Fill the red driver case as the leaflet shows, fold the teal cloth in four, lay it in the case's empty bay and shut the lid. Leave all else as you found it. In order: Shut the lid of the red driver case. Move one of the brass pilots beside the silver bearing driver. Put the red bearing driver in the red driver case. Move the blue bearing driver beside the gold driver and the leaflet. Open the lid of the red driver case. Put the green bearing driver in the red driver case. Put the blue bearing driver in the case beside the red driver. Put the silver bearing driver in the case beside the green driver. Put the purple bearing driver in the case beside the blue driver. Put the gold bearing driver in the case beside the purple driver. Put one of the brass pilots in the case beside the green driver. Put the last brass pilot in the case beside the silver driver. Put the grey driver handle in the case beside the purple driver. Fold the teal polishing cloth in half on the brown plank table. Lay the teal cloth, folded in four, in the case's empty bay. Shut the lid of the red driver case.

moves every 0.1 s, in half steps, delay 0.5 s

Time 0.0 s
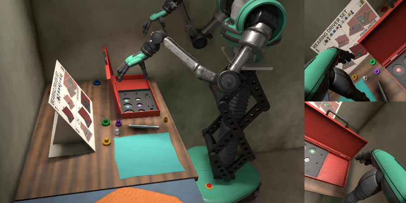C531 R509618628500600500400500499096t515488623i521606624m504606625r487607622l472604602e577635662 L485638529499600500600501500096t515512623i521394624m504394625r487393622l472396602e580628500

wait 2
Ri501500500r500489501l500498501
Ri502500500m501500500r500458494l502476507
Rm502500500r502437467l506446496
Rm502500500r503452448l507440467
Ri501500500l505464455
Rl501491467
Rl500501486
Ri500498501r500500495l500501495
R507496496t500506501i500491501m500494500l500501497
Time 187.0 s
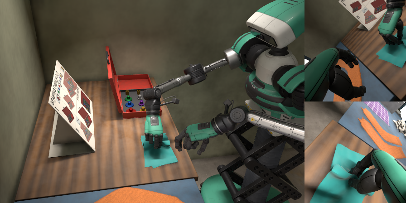C531 R512692482500600501510501401000t515534625i524548625m506549625r490542556l478541551e560650569 L539662438483598503597518485054t515488624i524419625m506419625r490460566l478461559e646620392

R502412499e486454496
R502428499
R500448500t502524491i498489495
R500474500
R500488500 L500500500
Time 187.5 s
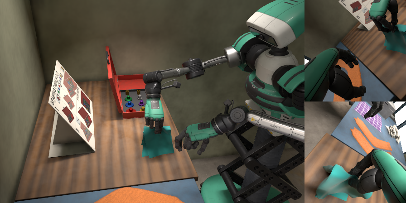C531 R512673482500600501510501401000t514535625i524548625m506549625r490543556l478541551e557644569 L539662438483598503597518485054t515488624i524419625m506419625r490460566l478461559e647620392

hold
hold
hold
hold
hold
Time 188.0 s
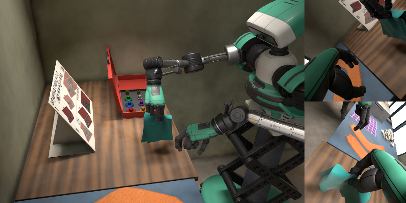C531 R512659481500600501510501401000t515535625i524548625m508548625r490543556l478541551e555636568 L539662438483598503597518485054t515488624i524419625m506419625r490460566l478461559e647620392

hold
hold
hold
hold
hold
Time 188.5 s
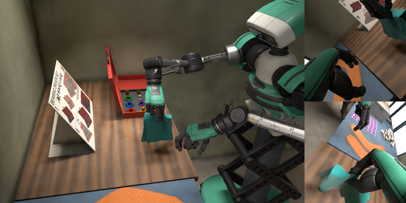C531 R512659481500600501510501401000t515535625i524548625m508548625r490543556l478541551e555635568 L539662437483598503597518485054t515488624i524419625m506419625r490460566l478461559e647620392

hold
hold
hold
hold
hold
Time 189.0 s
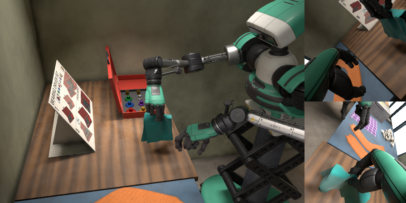C531 R512659481500600501510501401000t515535625i524548625m508548625r490543556l478541551e555636568 L539662437483598503597518485054t515488624i524419625m506419625r490460566l478461559e647620392

hold
hold
R502500520500504500500
R503500544500512500500
R504500575500520500500
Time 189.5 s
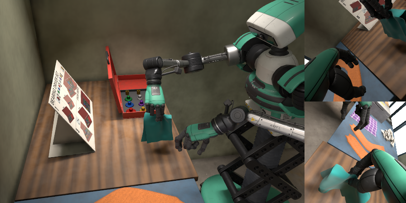C531 R512659481500600501510501401000t515535625i524548625m508548625r490543556l478541551e555636568 L539662437483598503597518485054t515488624i524419625m506419625r490460566l478461559e647620392

R508498598500526500500
R509498613500530500500
R508498616500532500500
R508498616502532499500
R508500616502532499500e543502604
R508500616502532499500e548494601
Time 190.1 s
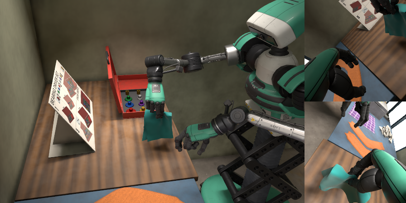C531 R512660491500600501501501400000t515535625i524548625m508548625r490543556l478541551e556640582 L539662437483598503597518485054t515488624i524419625m506419625r490460566l478461559e647620392

R508498616502532499500
R508498616502532499500
R508498616501532497500
R508500616501532497500
R508500616502532499500
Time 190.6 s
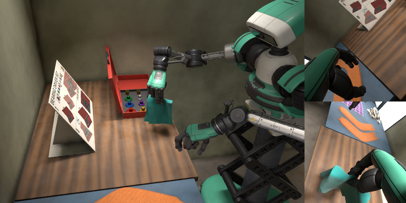C531 R514659520499600500473500404000t515535625i524548625m508548625r490543556l478541551e566643609 L539662437483598503597518485054t515488624i524419625m506419625r490460566l478461559e647620392

R508500616500532500500
R509498613500532500500
R509498613502532499500
R507498614502530499500
R507500614500530500500
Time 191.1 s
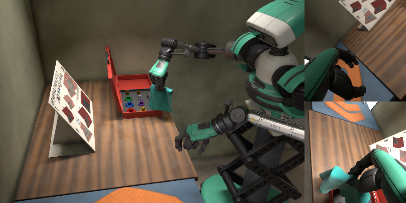C531 R516659549500600500448500415000t515535625i524548625m508549625r490543556l478541551e583638630 L539662438483598503597518485054t515488624i524419625m506419625r490460566l478461559e647620392

R507500614500532500500
R509500609502534499500
R507500605502536499500e563434507
R505502602500534500500
R502504601500530500500
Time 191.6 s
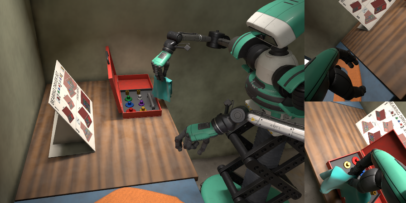C531 R518659578500600500427500432000t515535625i524548625m508549626r490543556l478541551e604623644 L539662438483598503597518485054t515488624i524419625m506419625r490460566l478461559e647620392

R501510606502526499500
R499512612502524499500
R497512613500526500500
R499514607501528502500
R498512585501524502500
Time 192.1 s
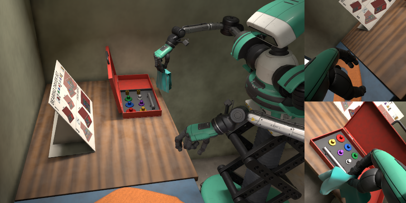C531 R519659605500600500410500456000t515535625i524548625m508549626r490543556l478541551e620606646 L539662437483598503597518485054t515488624i524419625m506419625r490460566l478461559e647620392

R499508562502518499500
R498504530502510499500
hold
R500500500
hold
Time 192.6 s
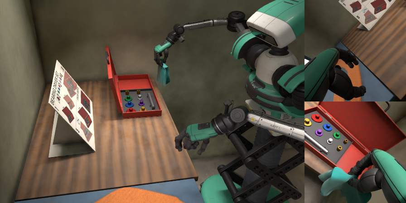C531 R519663632500600500403500477000t514535625i524548625m508549626r490543556l478541551e625602645 L539662438483598503597518485054t515488624i524419625m506419625r490460566l478461559e647620392

hold
hold
hold
R500500500498500501500
hold
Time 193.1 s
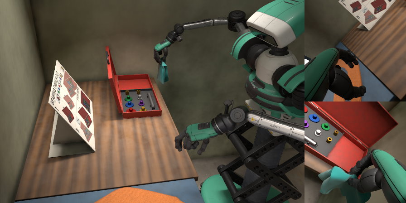C531 R518664638500600501401500483000t514535625i524548625m508549626r490543556l478541551e625602645 L539662438483598503597518485054t515488624i524419625m506419625r490460566l478461559e647620392

hold
R487506498
R470514496
R448526492
R432536492
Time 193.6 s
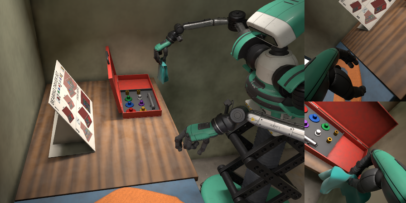C531 R518664638500600500401500483000t514535625i524548625m508549626r490543556l478541551e625602645 L539662438483598503597518485054t515488624i524419625m506419625r490460566l478461559e647620392

R424542489
R421542488
R424540489
R424540489
R426540490
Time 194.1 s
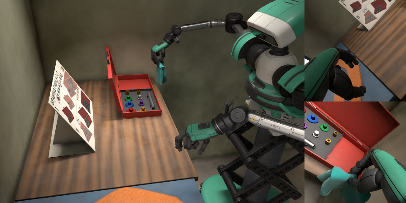C531 R513666637500600500401500483000t514535625i524548625m508549626r490543556l478541551e620606646 L539662437483598503597518485054t515488624i524419625m506419625r490460566l478461559e647620392

R428542489
R431542490
R433542491
R441538491
R450534491
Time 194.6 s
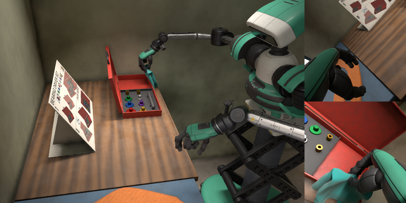C531 R492678634501600500401500483000t514535625i524548625m508549626r490543556l478541551e598631641 L539662438483598503597518485054t515488624i524419625m506419625r490460566l478461559e647620392

R455530493
R456532494
R460530494
R468528495501500502500
R478518498t502519493i498494498m497494496r500499501l500500501
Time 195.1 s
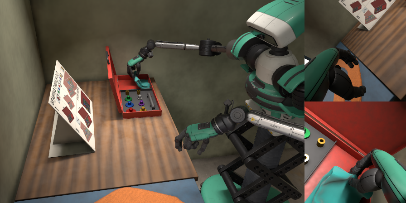C531 R476688631501600500401501483000t514535625i524548625m508549626r490543556l478541551e582640628 L539662438483598503597518485054t515488624i524419625m506419625r490460566l478461559e647620392

Rt501507497i500506500m499504498r500498504l501498503
Rt501495499i500515501m499514499r500498508l501498505
Rt500492500i499513500m500515500r500499505l501498507
Rt500490501i499513500m499512501
Rt500496501i500506500m500506501r500500502l500500503
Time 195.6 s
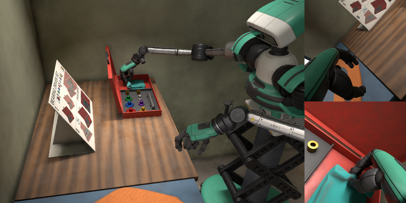C531 R467696629500600500401500483000t514535625i524548625m508549626r490543556l478541551e571641617 L539662437483598503597518485054t515488624i524419625m506419625r490460566l478461559e647620392

Rt500499500i500502500m500505501
Rm500505501r500500502
Rr500500502
Rm500506502
Rm500507502r500499501
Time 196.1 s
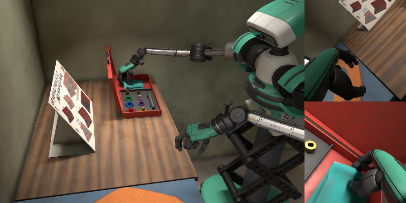C531 R466696629500600500401500483020t515528624i524565625m506562624r490541563l479539559e571641617 L539662438483598503597518485054t515488624i524419625m506419625r490460566l478461559e647620392

hold
Rm500507501
R499492498
R500474500m500508502
R503448496
R504422495
R508404489m500497499
R504394478499500503500m500495499e513468525
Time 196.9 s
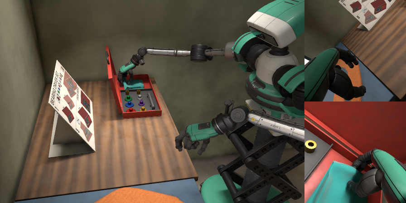C531 R467696629500600500401500483021t515528624i524565625m506564625r490540566l479539559e571641617 L540662438483598503597518485054t515488624i524419625m506419625r490460566l478461559e647620392

R502390465498500505500t500495500i500505500m500500499e510468522
R499390460497500506500t500491500i500509500m500506499e508470514
R498386458498500508500
R498386458499500507500m500504500
R497386456499500507500
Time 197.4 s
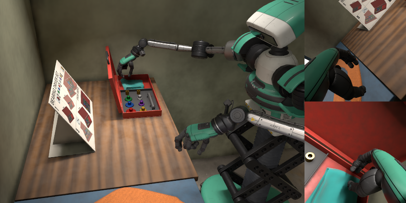C531 R467680628499600500401499483024t515528624i524565625m506569626r490540566l479539559e574638622 L539662438483598503597518485054t515488624i524419625m506419625r490460566l478461559e647620392

R493388454498500508500
R483394448498500508500
R464408438499500507500
R443430428499500507500
R425458425499500507500
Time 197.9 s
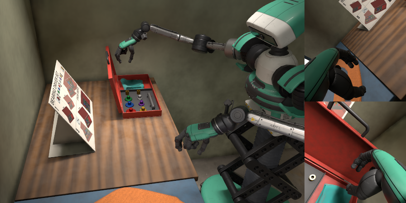C531 R467649617492600499402492483040t515520624i524574625m506574625r490540566l479539559e574629624 L539662438483598503597518485054t515488624i524419625m506419625r490460566l478461559e647620392

R421480429499500507500
R434494445498500505500
R456500465500500504500
R478502485
hold
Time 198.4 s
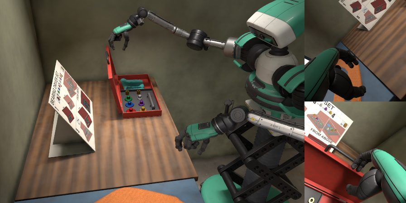C531 R456629601486599497402486484040t515520624i524574625m506574625r490540566l479539559e563619611 L539662438483598503597518485054t515488624i524419625m506419625r490460566l478461559e647620392

hold
hold
hold
hold
hold
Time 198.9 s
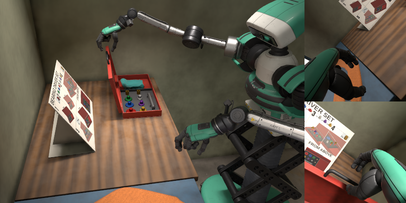C531 R447628592484599497403483483040t515520624i524574625m506574625r490540566l479539559e557611596 L539662437483598503597518485054t515488624i524419625m506419625r490460566l478461559e646620392

R501498502
Re500506496
hold
Re497510490
hold
R500500500
hold
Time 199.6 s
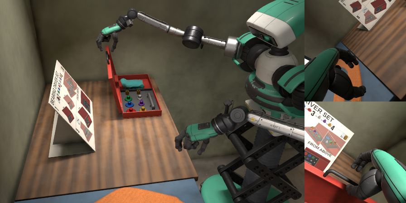C531 R446628593483599497403483484040t515520624i524574625m506574625r490540566l479539559e557612596 L539662438483598503597518485054t515488624i524419625m506419625r490460566l478461559e647620392

hold
hold
hold
hold
hold
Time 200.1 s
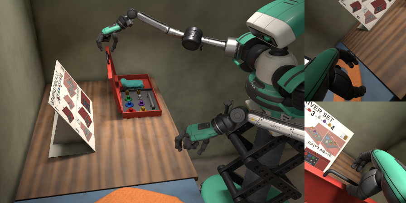C531 R446628593483599497403483483040t515520624i524574625m506574625r490540566l479539559e556613595 L539662437483598503597518485054t515488624i524419625m506419625r490460566l478461559e647620392

hold
R500518500
R498536501
R498550501
R499546503498500501500t500504500i500497500m500497500
R501530502t500506500i500495500m500495500
R503510501i500495500m500495500
R504498500t500504500i500495500m500495500
R505498502501500502500t500504500i500495500m500495500
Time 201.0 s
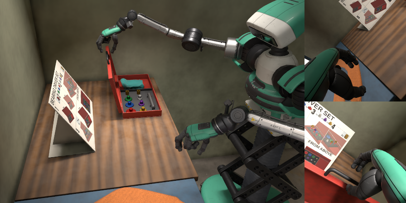C531 R446632593483599497403483483040t515520624i524574625m506574625r490540566l479539559e557617596 L539662437483598503597518485054t515488624i524419625m506419625r490460566l478461559e647620392

R505498502i500495500m500495500
Rt500504500i500495500m500495500
R504498500t500504500i500495500m500495500
R504498500t500504500i500494500m500495500
R505498502t500504500i500494500m500495500
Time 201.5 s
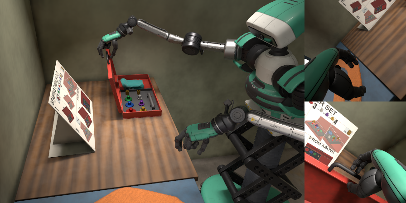C531 R446637593483598497403482484027t515526624i524568625m506567625r490540566l479539559e558622599 L539662437483598503597518485054t515488624i524419625m506419625r490460566l478461559e647620392

Rt500504500i500499500m500499500
Rt500504500
R502498499t500504500
Rt500504500
Rt500505500
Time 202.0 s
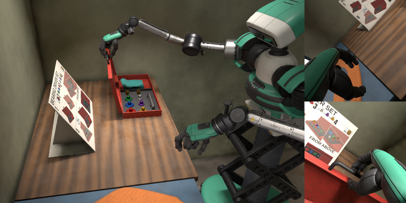C531 R447637593482598497403482483013t515532624i524560626m506560626r490540566l479539559e558623601 L539662437483598503597518485054t515488624i524419625m506419625r490460566l478461559e647620392

Rt500504500
Rt500504500
Rt500503499i499496499m500497499
Rt501508496i499493497m500494497r500500498l500500498
Rt501513494i498490497m499491496r500500497l501500497
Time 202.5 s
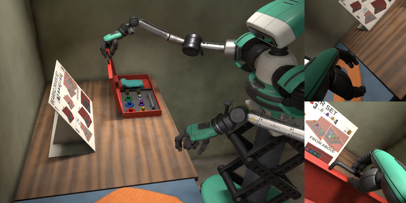C531 R448637593482598497403482484007t515538624i524560626m506560626r490540566l479539559e558624601 L539662438483598503597518485054t515488624i524419625m506419625r490460566l478461559e647620392

Rt501513494r500500497
Rm500495498r500500497l501501497
R503494501r500500497
Rr500500497l500500498
Ri499493497r500500497l500500498
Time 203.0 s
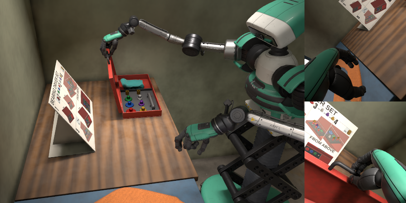C531 R448637593482598497403482483000t516544623i523557625m506557624r490540565l479539558e558624601 L539662438483598503597518485054t515488624i524419625m506419625r490460566l478461559e647620392

hold
Rr499501498l500501498
R503492501
R503490501
Rm499496498r500501499l500501499
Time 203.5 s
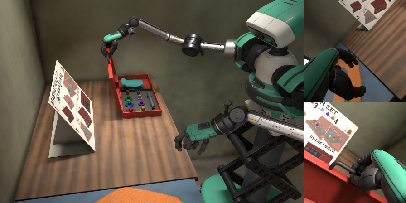C531 R448638593482598497403482483000t516545622i523557625m507555624r491540561l479540555e558624601 L539662438483598503597518485054t515488624i524419625m506419625r490460566l478461559e647620392

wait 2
R522486504498500505500r500501499
R545484507498500508500
R577482513499502510500e554568578
R600484516498500513500
R617488519497500515500
R621500518496500514500
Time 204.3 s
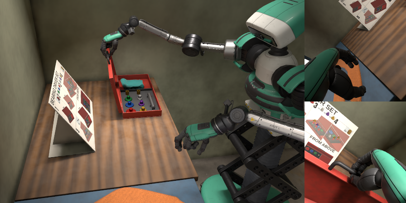C531 R448638593482598497403482483000t516545623i523556625m506555624r490541557l478542551e558624601 L539662438483598503597517485054t515488624i524419625m506419625r490460566l478461559e647620392

R613510516498500513500
R602516515497500511500e617488587
R591520512499500510500e619454581
R572518507499498507500
R554516503498498505500e574452540
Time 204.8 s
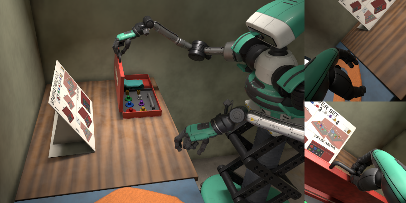C531 R465636596473596496405472484000t516544623i523556625m506555624r490542556l478542551e573639620 L539662438483598503597517485054t515488624i524419625m506419625r490460566l478461559e647620392

R543512499498498505500e552486520
R542512498498498505500e542526507
R543514499498498505500e536558494
R554528503498500508500e550590484
R570550508498500513500e578616467
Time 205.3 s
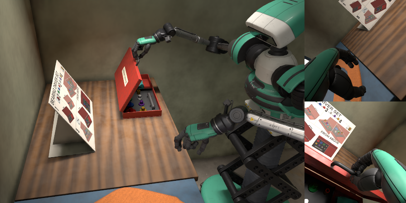C531 R488644601462593495409462485000t515543623i523556625m506556624r490542556l478542551e603633642 L539662438483598503597517485054t515488624i524419625m506419625r490460566l478461559e647620392

R582574513499500514500e604622453
R582590513499500514500e615602444
R569594510499500514500e612574446
R555588509498500513500e595548453
R540576506499500510500e573528463
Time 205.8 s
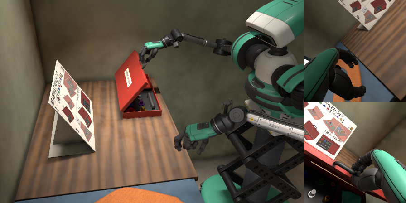C531 R498651601457590492411456485000t514544623i523557625m506556624r490542556l478542551e616650640 L539662438483598503597517485054t515488624i524419625m506419625r490460566l478461559e647620392

R530562504499502507500e551516472
R522548502500500504500
R514536501499500503500
R512528501499500503500
R510524501t502510497i499492498m500495498r500501499
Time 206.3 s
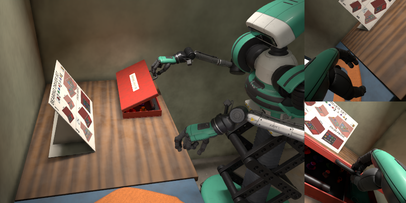C531 R512670604447584491417446486000t514545622i523557625m506556624r490542556l478542551e637666630 L539662438483598503597517485054t515488624i524419625m506419625r490460566l478461559e647620392

R510522501499500503500
R507518501
R507516501t503511496i498491497m500494498
R504512500500500500500
R504512500t502512495
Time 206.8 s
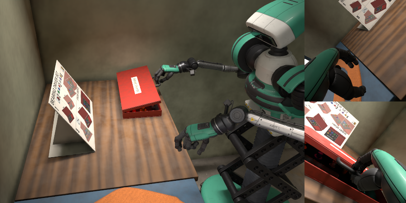C531 R516682604442581490420441487000t514546622i523556625m506555624r490542556l478542551e646668626 L539662438483598503597517485054t515488624i524419625m506419625r490460566l478461559e647620392

R504510500500500500500
R504510500t502513495i499491497m499494497
R504510500
R504510500500500500500
R504510500499500503500
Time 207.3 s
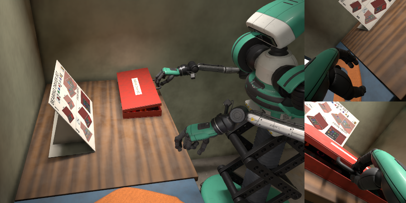C531 R516686605441580490421440487000t515545623i523556625m506554625r490543556l478542551e647669625 L539662438483598503597517485054t515488624i524419625m506419625r490460566l478461559e647620392

R504510500
R504510500
R504510500
R504510500
R504508500
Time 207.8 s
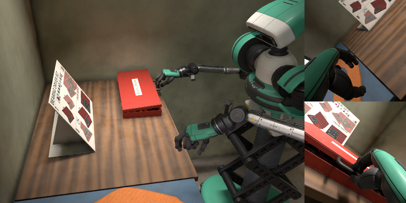C531 R516688605441580490421440487000t515545623i524555625m506554624r490543556l478542551e648669625 L539662438483598503597517485054t515488624i524419625m506419625r490460566l478461559e647620392

R503508501501500502500
R503506501
R504504500500500500500
hold
hold
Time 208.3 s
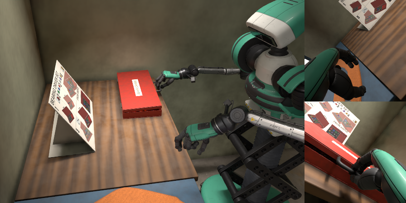C531 R517691605440579490422439487000t515545623i524555625m506554624r490543556l478542551e648669624 L539662438483598503597518485054t515488624i524419625m506419625r490460566l478461559e647620392

R502498499
hold
hold
R503500501
R503502501
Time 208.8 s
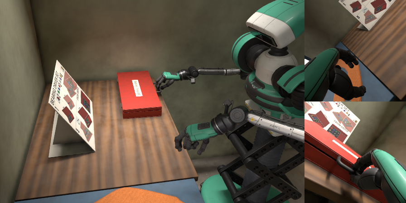C531 R517692605439579490422439487000t515545623i524555625m506553624r490543556l478542551e648669624 L539662438483598503597518485054t515488624i524419625m506419625r490460566l478461559e647620392

R502504499
R502508499t502510497i498493498m500496498
R502506499t501503499i499498499m500499499
Rt500499500i500501500m500501500
Rt500498500i500501500m500501500
Rt500497500i500502500m500502500
Rt500497500i500502500m500503500
R500500500t500492500i500505499m500506500r500499501l500499501
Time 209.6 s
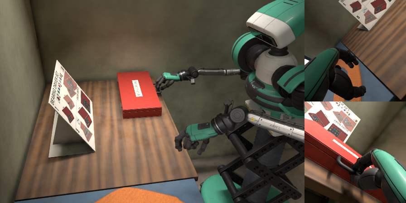C531 R517693605439579490422439487000t515545623i524555625m506553624r490543556l478542551e648669624 L539662438483598503597518485054t515488624i524419625m506419625r490460566l478461559e647620392

Rt500486501i500510500m500511501r500497503l501498503
Rt500486501i500510500m500510501r500498506l500498505
Rt500490500i500505500r500499504l500500504
Rt500495500m500506501r500500503l500500502
Rm501506501r500500502l500500502
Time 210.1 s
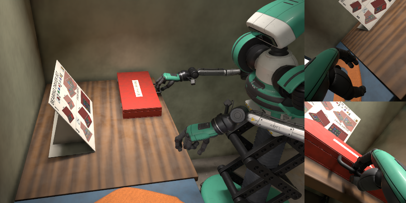C531 R517694604439579490422439487001t515542623i524559626m506557624r490543556l478542551e648669624 L539662438483598503597518485054t515488624i524419625m506419625r490460566l478461559e647620392

R500498500m501506501r500500502
R507488501m501506501r500500502l500500502
R517476502m500504501r500500502
R525462505m500501500r500500502l501500501
R530456504m500498500r500500502l501500501
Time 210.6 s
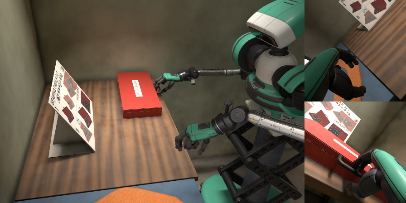C531 R517694605439579490422438487026t515526624i524568625m506566625r490540562l478540557e649669624 L539662438483598503597518485054t515488624i524419625m506419625r490460566l478461559e647620392

R524452503501500493500
R514448501501500486500m500498500
R503438501504500478500
R497430499506500469500
R496424497507500467500
